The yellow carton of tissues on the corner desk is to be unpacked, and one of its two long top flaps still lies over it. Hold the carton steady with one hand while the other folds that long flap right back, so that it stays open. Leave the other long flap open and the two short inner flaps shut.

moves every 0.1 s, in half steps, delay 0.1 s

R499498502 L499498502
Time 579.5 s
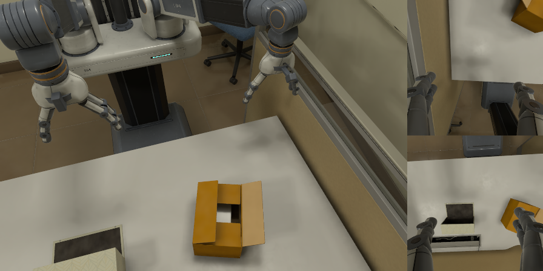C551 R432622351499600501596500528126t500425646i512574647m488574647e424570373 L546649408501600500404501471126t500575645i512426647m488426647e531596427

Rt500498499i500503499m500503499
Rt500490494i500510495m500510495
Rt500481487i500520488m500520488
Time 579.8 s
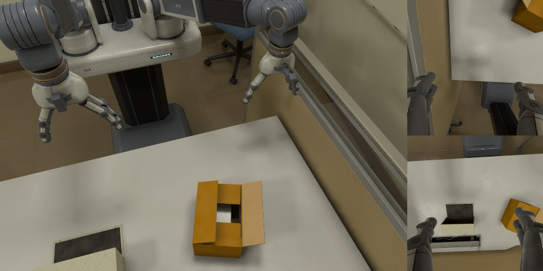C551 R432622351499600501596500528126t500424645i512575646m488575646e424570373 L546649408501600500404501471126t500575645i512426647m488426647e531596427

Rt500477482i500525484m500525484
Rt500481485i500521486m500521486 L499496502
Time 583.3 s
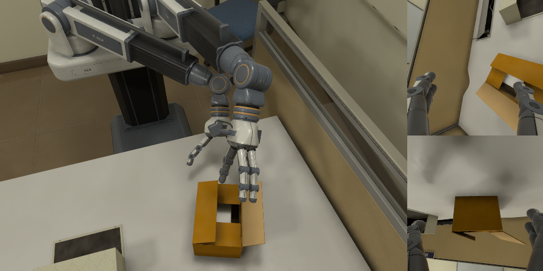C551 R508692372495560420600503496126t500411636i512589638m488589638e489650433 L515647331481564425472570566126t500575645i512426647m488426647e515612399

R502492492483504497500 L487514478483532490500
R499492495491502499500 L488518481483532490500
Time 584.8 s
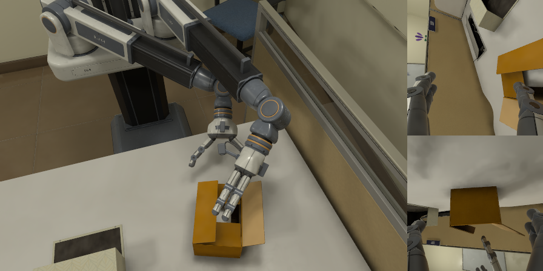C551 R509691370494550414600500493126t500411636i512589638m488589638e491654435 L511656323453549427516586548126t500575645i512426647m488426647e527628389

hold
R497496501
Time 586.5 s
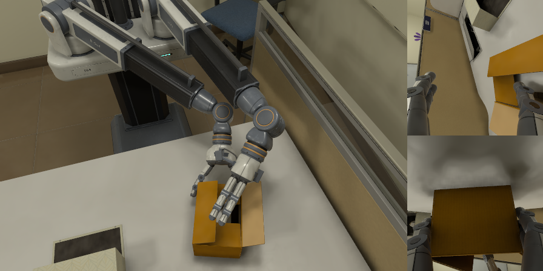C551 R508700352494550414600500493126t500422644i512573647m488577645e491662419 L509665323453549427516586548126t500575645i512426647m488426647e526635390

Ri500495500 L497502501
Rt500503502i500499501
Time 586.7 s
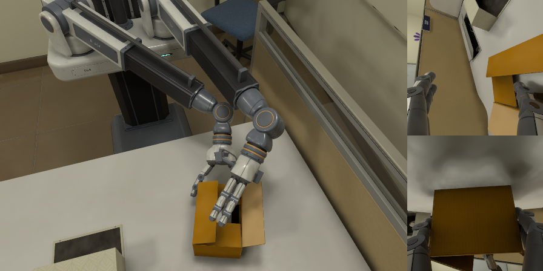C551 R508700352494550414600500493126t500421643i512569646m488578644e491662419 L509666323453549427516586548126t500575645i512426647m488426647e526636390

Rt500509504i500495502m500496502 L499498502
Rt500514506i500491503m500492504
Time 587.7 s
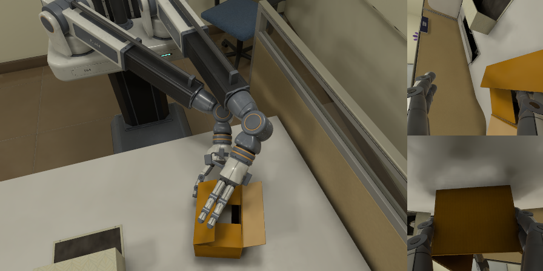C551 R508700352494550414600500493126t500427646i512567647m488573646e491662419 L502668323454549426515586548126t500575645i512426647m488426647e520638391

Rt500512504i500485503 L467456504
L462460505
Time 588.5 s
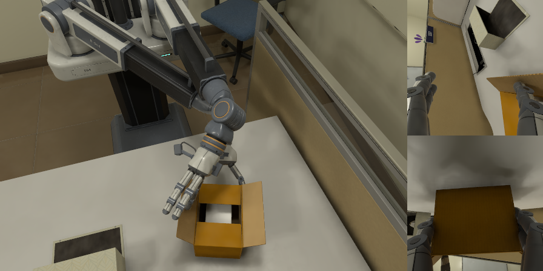C551 R508700352494550414600500493126t500427646i512567647m488573646e491662419 L483660325454549426515586548126t500575645i512426647m488426647e504630393

L470526503
L482516503
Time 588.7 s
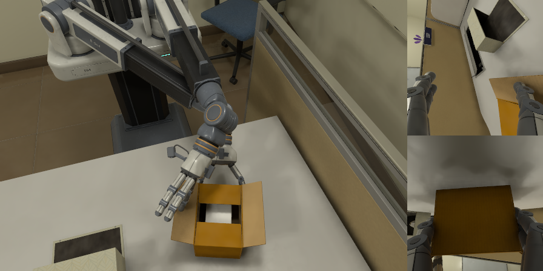C551 R508700352494550414600500493126t500427646i512567647m488573646e491662419 L479663325454549426515586548126t500575645i512426647m488426647e500633393

Rt500511504i500484504 L495496501
L502476501
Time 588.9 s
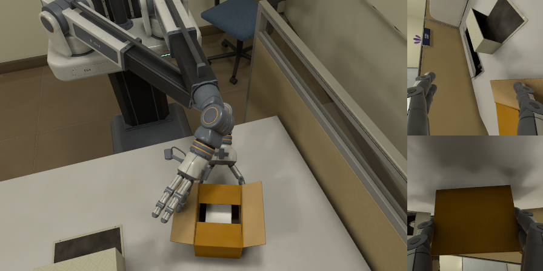C551 R508700352494550414600500493126t500427646i512567647m488573646e491662419 L478664325454549426515586548126t500575645i512426647m488426647e499634394

L512454500
L518444501
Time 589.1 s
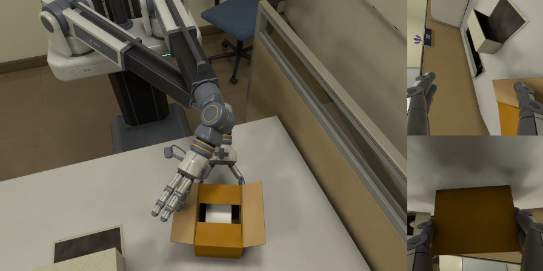C551 R508700352494550414600500493126t500426646i512567647m488573647e491662419 L479661325454549426515586548126t500575645i512426647m488426647e499633394

L512460503
hold
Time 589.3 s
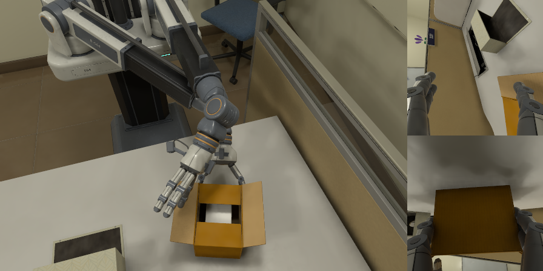C551 R508700352494550414600500493126t500426646i512567647m488573647e491662419 L481655325454549426515586548126t500575645i512426647m488426647e501627393

hold
L497498501
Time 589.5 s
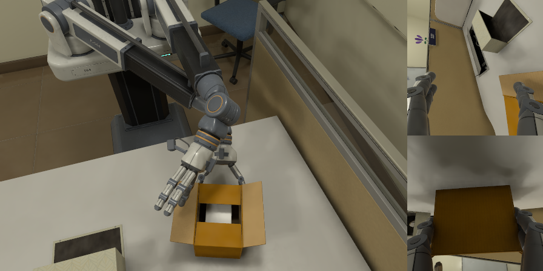C551 R508700352494550414600500493126t500426646i512567647m488573647e491662419 L481655325454549426515586548126t500575645i512426647m488426647e501626393

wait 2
Rt500506502i500492502m500497501 L501488505
Rt500499500i500500501m500500501 L506480513
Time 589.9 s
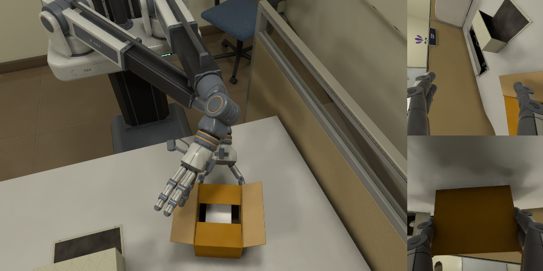C551 R508700352494550414600500493126t500426646i512567647m488573647e491662419 L481655325454549426515586548126t500575645i512426647m488426647e501626394

Rt500498500i500501500m500502500 L509470520
Rt500498499i500502500m500502499 L512460523
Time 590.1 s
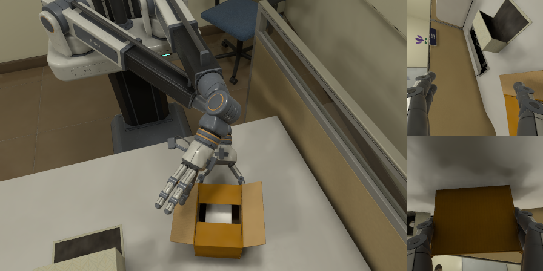C551 R508700352494550414600500493126t500424645i512569647m488575646e491662419 L482653326454549426515586548126t500575645i512426647m488426647e502624395

Rt500498499i500503501m500502499 L514456523
R499496502t500494496i500511496m500506496 L515458525
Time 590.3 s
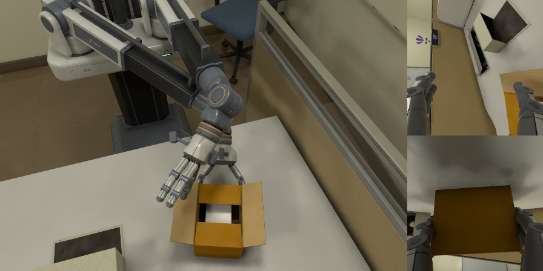C551 R508700352494550414600500493126t500422645i512569647m488576646e491662419 L483649328454549426515586548126t500575645i512426647m488426647e502622396

R499490513t500484488i500520489m500516489 L513458524
R501480529t500481486i500522487m500520486 L513458524
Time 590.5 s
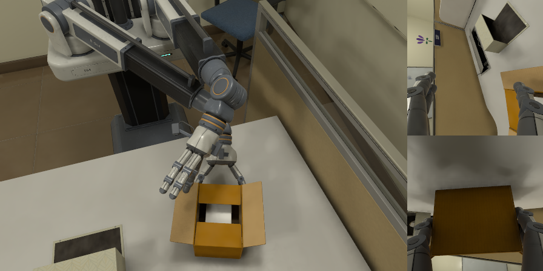C551 R508700352494550414600500493126t500421644i512573647m488578645e491662419 L485645331454549426515586548126t500575645i512426647m488426647e504618399

R502470548t500487490i500516489m500514490 L513458524
R502462562 L513460524
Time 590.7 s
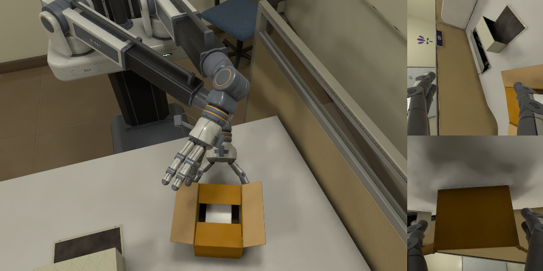C551 R508698355494550414600500493126t500410636i512586640m488589638e491661421 L486641333454549426515586548126t500575645i512426647m488426647e505615401

R505452578t500499499i500503497m500501499 L511466521
R506448587 L507474516
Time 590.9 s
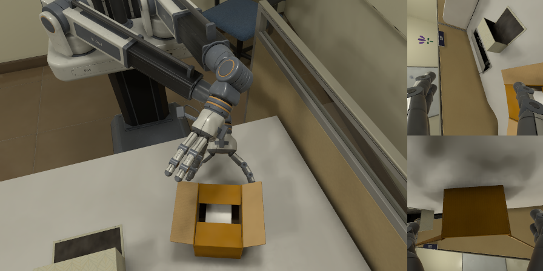C551 R508695361494550414600500493126t500404631i512593635m488594633e491658427 L488637336454549426515586548126t500575645i512426647m488426647e506611403

R503456576 L502486508
R502466555
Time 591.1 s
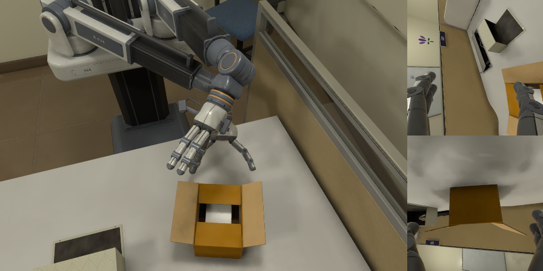C551 R509689371494550414600500493126t500404631i512594634m488594634e491653435 L489634337454549426515586548126t500575645i512426647m488426647e507609405

R501482529
L499496502
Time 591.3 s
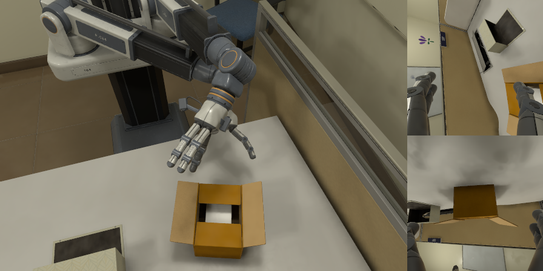C551 R509686377494550414600500493126t500404631i512594633m488594634e491650441 L489634338454549426515586548126t500575645i512426647m488426647e507609405

hold
hold
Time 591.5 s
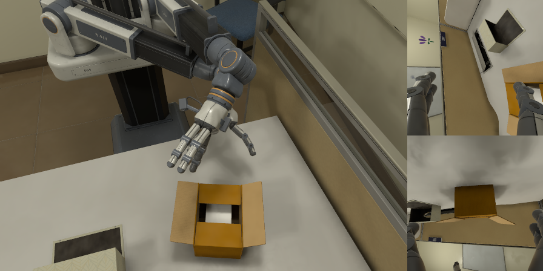C551 R510685378494550414600500493126t500404631i512594633m488594634e491649442 L489634338454549426515586548126t500575645i512426647m488426647e507609405

hold
hold
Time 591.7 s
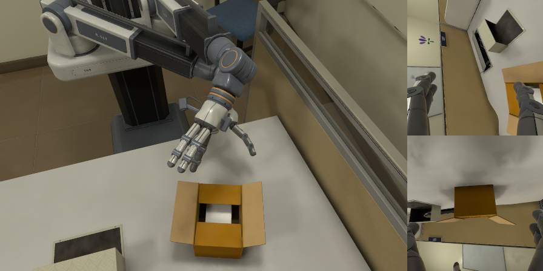C551 R510685378494550414600500493126t500404631i512594633m488594634e491650442 L489634338454549426515586548126t500575645i512426647m488426647e507609405

hold
hold
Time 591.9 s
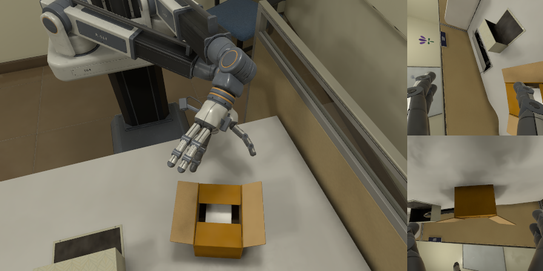C551 R510685378494550414600500493126t500404631i512594633m488594634e491650442 L489634338454549426515586548126t500575645i512426647m488426647e507609405

hold
hold
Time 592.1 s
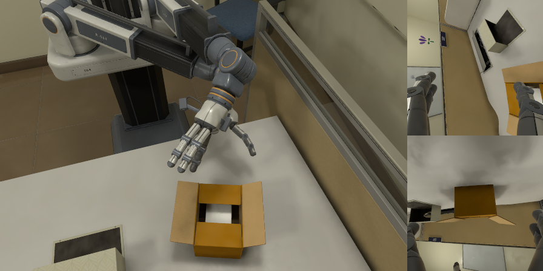C551 R510685378494550414600500493126t500404631i512594633m488594634e491650442 L489634338454549426515586548126t500575645i512426647m488426647e507609405

hold
hold
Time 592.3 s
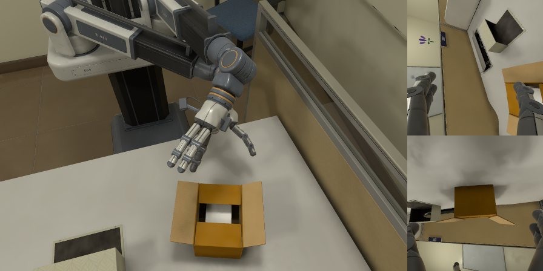C551 R510685378494550414600500493126t500404631i512594633m488594634e491650442 L489634338454549426515586548126t500575645i512426647m488426647e507609405

done
